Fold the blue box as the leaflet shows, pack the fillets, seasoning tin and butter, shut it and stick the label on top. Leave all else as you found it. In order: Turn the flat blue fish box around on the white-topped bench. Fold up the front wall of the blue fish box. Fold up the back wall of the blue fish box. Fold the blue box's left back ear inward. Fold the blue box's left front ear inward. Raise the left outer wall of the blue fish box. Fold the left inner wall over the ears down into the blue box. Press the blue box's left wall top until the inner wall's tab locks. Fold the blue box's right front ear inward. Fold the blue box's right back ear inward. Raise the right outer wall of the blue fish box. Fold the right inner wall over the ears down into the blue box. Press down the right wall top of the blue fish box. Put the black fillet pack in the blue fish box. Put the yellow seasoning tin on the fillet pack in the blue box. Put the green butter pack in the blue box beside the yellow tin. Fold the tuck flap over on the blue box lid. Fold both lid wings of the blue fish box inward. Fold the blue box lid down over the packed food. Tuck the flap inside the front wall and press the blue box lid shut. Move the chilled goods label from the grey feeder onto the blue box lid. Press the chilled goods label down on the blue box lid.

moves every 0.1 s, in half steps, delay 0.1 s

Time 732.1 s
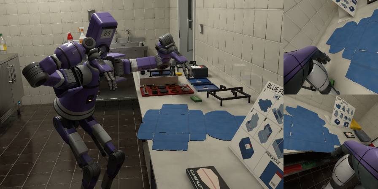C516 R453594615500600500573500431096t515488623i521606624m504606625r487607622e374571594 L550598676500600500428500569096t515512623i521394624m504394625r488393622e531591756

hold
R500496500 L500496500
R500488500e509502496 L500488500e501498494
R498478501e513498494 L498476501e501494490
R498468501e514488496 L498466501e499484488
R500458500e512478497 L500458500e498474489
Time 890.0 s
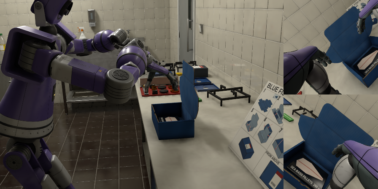C516 R517589572504600502597496522096t515483620i521610621m504611623r487611619e477564494 L503580631517598497403517516083t515502624i521404625m504404625r487403622e415554685

R488452405503468493500 L534464526500486500500
R486452403502468496500 L534464526500488500500
R486452403502468496500e439466397 L534466526502488499500
R486450403504466495500 L535464527502488499500
R488448402504466495500 L535464527500488500500
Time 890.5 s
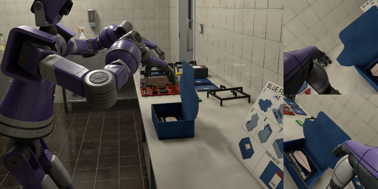C516 R513576548508599506587490549096t515483620i521610621m504611623r487611619e465558466 L512570638517598498402517505084t515502624i521404625m504404625r487403622e423555682

R488452405504468495500 L532464527500488500500
R488452402503468493500 L535464527500488500500
R489454407503468493500 L534464526502488499500
R492466433502476496500 L524476518502490499500
R496482469 L511488509
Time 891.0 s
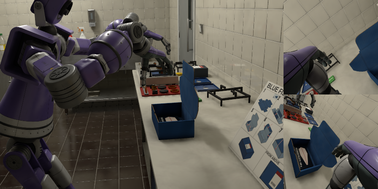C516 R510564524511599512568483571096t515483620i521610621m504611623r487612619e445549447 L521561645517598500402517495084t515502624i521404625m504404625r487403622e432553678

hold
hold
hold
hold
hold
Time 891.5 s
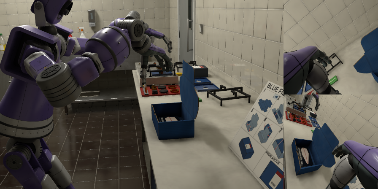C516 R509561520511598513564482575096t515483620i521610621m504611623r487612619e443548446 L522559646518598501402518492084t515502624i521404625m504404625r487403622e434553678

R500502500
L500500500
R499502498
hold
hold
R500498500 L500498500
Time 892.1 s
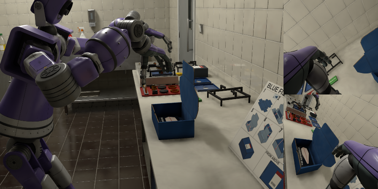C516 R509562519511598513564483575096t515483620i521610621m504611623r487612619e442548445 L522559646518598501402518492084t515502624i521404625m504404625r487403622e434553678

L500496500
R500496500e507508500 L500496500e508506502
Re513516501 Le516514502
Re517526501 L499500498e520524501
Re521528503 Le524524501
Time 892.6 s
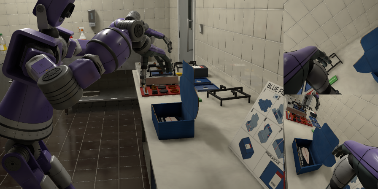C516 R509562519511599513564483575096t515483620i521610621m504611623r487612619e444550445 L522559646517598501402517492084t515502624i521404625m504404625r487403622e435555678

Re525534505 Le526528500
Re526536507 Le528530498
Re527536508 L500496500e528530496
Re527536508 L501500502e528530496
R500500500e525532510 Le526526495
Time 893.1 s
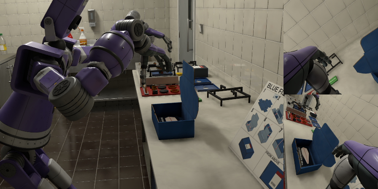C516 R509561519511598513564483575096t515483620i521610621m504611623r487612619e450559447 L522559646518598501402518493084t515502624i521404625m504404625r487403622e442562678

Re523528509 L500500500e523522495
Re520522508 L499500498e518518495
R500502500e514518507 L500504500e514514496
Re511512505 Le509510496
hold
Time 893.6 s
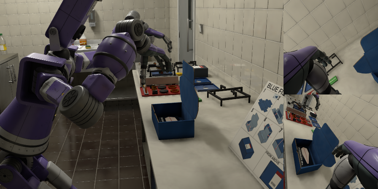C516 R509561519511598513564482575096t515483620i521610621m504611623r487612619e455565449 L522559646518598501402518492084t515502624i521404625m504404625r487403622e447568676

hold
hold
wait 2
B500501500
B500503500
B500505500
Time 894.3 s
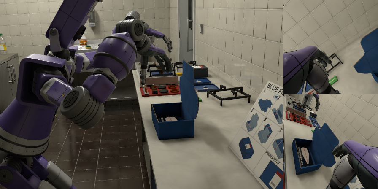C516 R509562519511598513564483575096t515483620i521610621m504611623r487612619e456566449 L522559646518598501402518492084t515502624i521404625m504404625r487403622e447568676

B500506500
B500508500
B500510500
B501511500
B501513500
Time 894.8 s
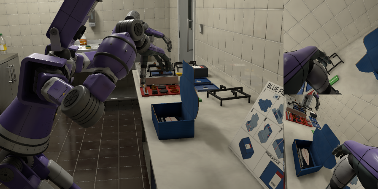C516 R509562523511598513564483575096t515483620i521610621m504611623r487612619e455566453 L522559649518598501402518493084t515502624i521404625m504404625r487403622e447568680

B500514500
B500516500
B500518500
B501520500
B501521500
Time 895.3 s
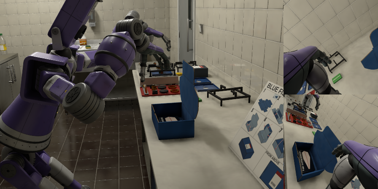C516 R508562531511598513564483575096t515483620i521610621m504611623r487612619e455566460 L521559657518598501402518492084t515502624i521404625m504404625r487403622e447568688

B501523500
B500524500
B500525500
R500500500 B501527500
B501529500
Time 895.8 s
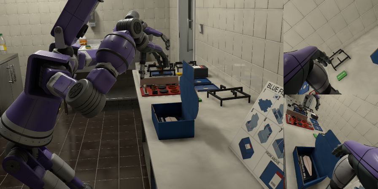C516 R508562543511598513564483575096t515483620i521610621m504611623r487612619e454566472 L521559669518598501402518492084t515502624i521404625m504404625r487403622e446568699

B501529500
B501530500
B501532500
B500534500
B500534500
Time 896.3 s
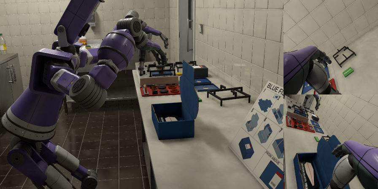C516 R507562558511598513564482575096t515483620i521610621m504611623r487612619e454566488 L520559685518598501402518493084t515502624i521404625m504404625r487403622e445568715

B501535500
B501536500
B501538500
B501538500
B501539500
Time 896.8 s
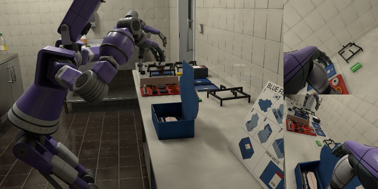C516 R506562576511598513564483575096t515483620i521610621m504611623r487612619e453566506 L519559703518598501402518492084t515502624i521404625m504404625r487403622e444568733

B501539500
B501541500
B501541500
B501542500
B501541500
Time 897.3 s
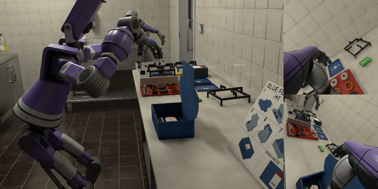C516 R505562597511598513564483575096t515483620i521610621m504611623r487612619e452566527 L518559724518598501402518492084t515502624i521404625m504404625r487403622e443568754

B501542500
B501543500
B501542501
B501543501
B501543500
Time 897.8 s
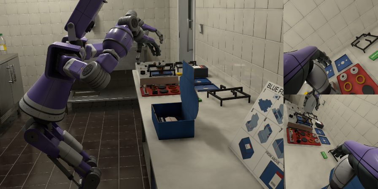C516 R504562619511598513564483575096t515483620i521610621m504611623r487612619e451566549 L517559746518598501402518492084t515502624i521404625m504404625r487403622e442568776

B501543500
B501543500
B502544500
B502543500
B501542500
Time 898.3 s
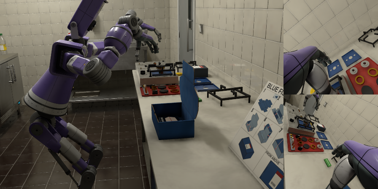C516 R503562642511598513564483575096t515483620i521610621m504611623r487612619e449566571 L516559769518598501402518492084t515502624i521404625m504404625r487403622e441568799

B501542500
B501541500
B501541500
B501541500
B501541500
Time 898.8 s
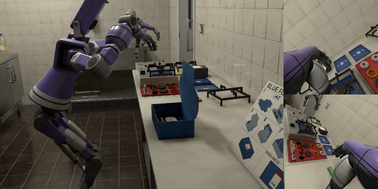C516 R502562664511598513564483575096t515483620i521610621m504611623r487612619e448566593 L515559791518598501402518492084t515502624i521404625m504404625r487403622e440568820

B501540500
B501539500
B501539500
B501537500
B501536500
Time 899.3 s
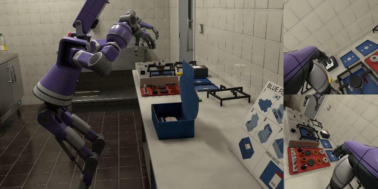C516 R501562684511598513564483575096t515483620i521610621m504611623r487612619e447566614 L514559811518598501402518492084t515502624i521404625m504404625r487403622e438568841

B501535500
B501535500
B501534500
B500533500
B500531500
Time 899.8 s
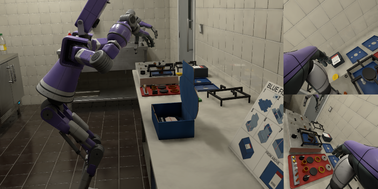C516 R500562703511598513564483575096t515483620i521610621m504611623r487612619e446566632 L513559829518598501402518492084t515502624i521404625m504404625r487403622e438568860

B501530500
B501528500
B501527500
B501526500
B501525500
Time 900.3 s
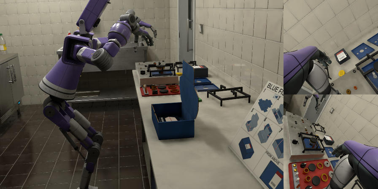C516 R499562718511598513564483575096t515483620i521610621m504611623r487612619e446566647 L512559845518598501402518492084t515502624i521404625m504404625r487403622e437568875

B500523500
B500522500
B500520500
B501518500
B501517500
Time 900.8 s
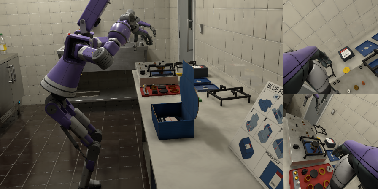C516 R498562730511598513564483575096t515483620i521610621m504611623r487612619e445566659 L511559856518598501402518492084t515502624i521404625m504404625r487403622e436568887

B501516500
B500514500
B500511500
B500510500
B500508500
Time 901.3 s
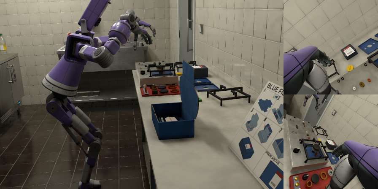C516 R498562738511598513564483575096t515483620i521610621m504611623r487612619e445566667 L511559864518598501402518492084t515502624i521404625m504404625r487403622e436568894

B500507500
B500505500
B500503500
hold
hold
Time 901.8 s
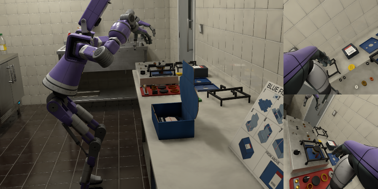C516 R498562741511598513564483575096t515483620i521610621m504611623r487612619e444566670 L511559868518598501402518492084t515502624i521404625m504404625r487403622e435568897

hold
B505504492
B514510476
B526517457
B534522445
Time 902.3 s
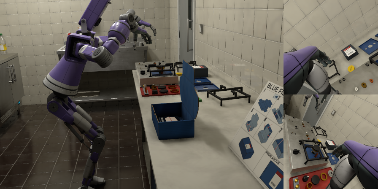C516 R498561739512598513566482573096t515483620i521610621m504611623r487612619e443566670 L514558865518598501402518495084t515502624i521404625m504404625r487403622e441568898

B536523442
B533521447
B523515463
B511508482
hold
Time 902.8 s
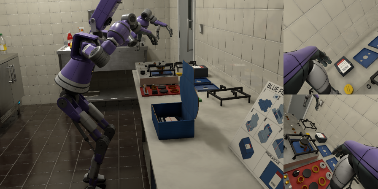C516 R506562730514599511578483560096t515483620i521610621m504611623r487612619e438566671 L544560851517598498402517513084t515502624i521404625m504404625r487403622e476568896

hold
hold
hold
hold
hold
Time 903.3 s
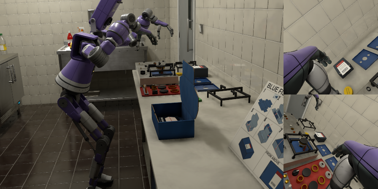C516 R505562729514598511579483559096t515483620i521610621m504611623r487612619e437566671 L544559850518598497403518514084t515502624i521404625m504404625r487403622e477568896

hold
L509522503504514499500
L522544507507528500500
L527556511507536500500
L527554511509536499500
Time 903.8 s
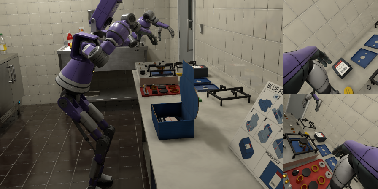C516 R505562729514598511579483559096t515483620i521610621m504611623r487612619e438566672 L547563851517598498404517523084t515502624i521404625m504404625r487403622e476570897

L525554510509534499500
L525556510509534499500
L525556510509536499500
L525556510510536501500
L527554508510536501500
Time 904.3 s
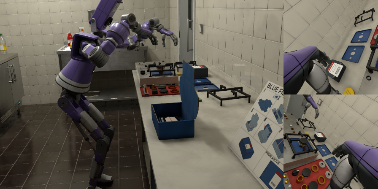C516 R505562729514598511579483559096t515483620i521610621m504611623r487612619e438566672 L553578853518598501417515554084t515502624i521404625m504404625r487403622e474576898

L527554508509536499500
L525556510509536499500
L525556510509536499500
L525554510509536499500
L525554510509534499500
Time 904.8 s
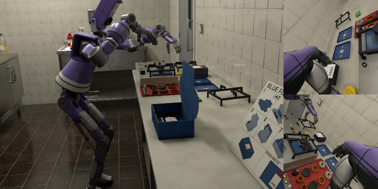C516 R505562729514598511579483559096t515483620i521610621m504611623r487612619e438566672 L560592856518598503439509579084t515502624i521404625m504404625r487403622e477580894

L525554510510534501500
L524556508510536501500
L524556508509536499500
L523550509509534499500
L516532506507522500500
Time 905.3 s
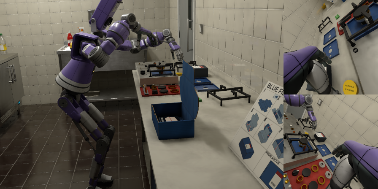C516 R505562729514598511579483559096t515483620i521610621m504611623r487612619e438566672 L567606858519598504466503594084t515502624i521404625m504404625r487403622e483581886

L506510501
hold
L498500501
hold
hold
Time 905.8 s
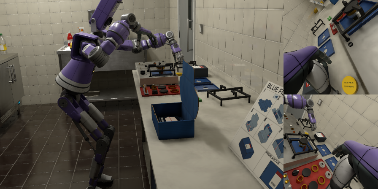C516 R505562729514598511579483559096t515483620i521610621m504611623r487612619e438566672 L569611859520598505476500597084t515502624i521404625m504404625r487403622e486580882

L501500502
hold
hold
hold
L508534504
L514568507
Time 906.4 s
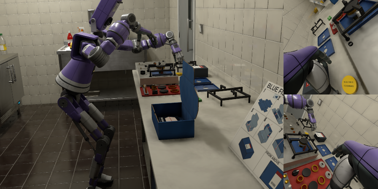C516 R505562729514598511579483559096t515483620i521610621m504611623r487612619e438566672 L569611859520598505476500597084t515502624i521404625m504404625r487403622e486580882

L514582507
L511570505
L505558504
L501550502
L500546500
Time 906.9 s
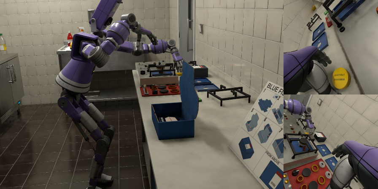C516 R505562729514598511579483559096t515483620i521610621m504611623r487612619e438566672 L572629861520598505476500597084t515502624i521404625m504404625r487403622e487585878

L502540499
L500526500
hold
hold
Lt500497500i500502500m500503500r500501500
Lt500495500i500505500m500505500r500504500
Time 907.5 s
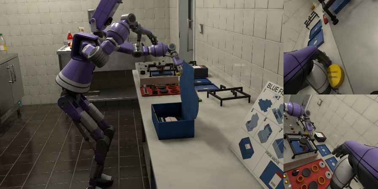C516 R505562729514598511579483559096t515483620i521610621m504611623r487612619e438566672 L572636861520598505476500597084t515502624i521404625m504404625r487403622e487588876

Lt500495500
Lt500495500i500505500m500505500r500504500
Lt499495500i500505500m500505500r500504500
Lt499495500i500505500m500505500r500504500
Lt500495500i500505500m500505500r500504500
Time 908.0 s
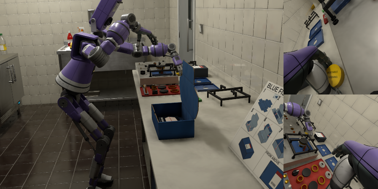C516 R505562729514598511579483559096t515483620i521610621m504611623r487612619e438566672 L572636861520598505476500597070t515496624i521411625m504411625r487408622e487588876

Lt500496500i500505500m500505500r500504500
Lt500496500i500505500m500505500r500504500
Lt500496500i500505500m500505500r500504500
Lt500496500i500505500m500505500r500504500
Lt500496500i500505500m500505500r500505500
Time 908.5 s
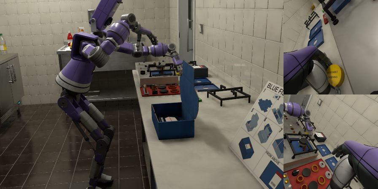C516 R505562729514598511579483559096t515483620i521610621m504611623r487612619e438566672 L572636861520598505476500597056t515489624i521418625m504418625r488415622e487588876

Lt500501500i501500500m500505500r500505500
Li500499500m500505500r500505500
Lt501500500i500501500m500501500r500506500
Lt500494500i500503500r500506500
Lt500489499i500506499m500500499
